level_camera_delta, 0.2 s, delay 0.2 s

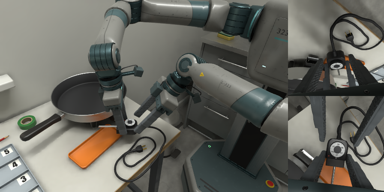R -53 488 484, 17 99 0, 4 0 -100, 54. L -1 472 485, -57 82 -2, 3 0 -100, 68. Camera 562, 2 60 80, 100 -4 0

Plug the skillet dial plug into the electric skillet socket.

R500500500500500500490 L485524499500500501500
